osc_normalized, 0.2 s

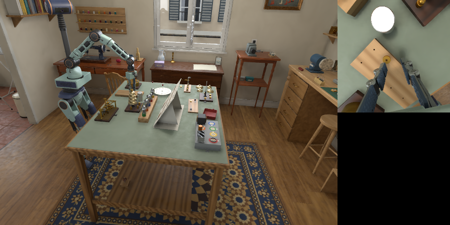R 575 46 86, -1 0 -100, -46 -89 1, 39. Base. Camera 1183 -1716 890, -12 86 -50, 99 15 2

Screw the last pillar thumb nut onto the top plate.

[0.042, 0.068, -0.087, -0.007, -0.007, 0.101, 0.43, 0.000, 0.000, 0.000]
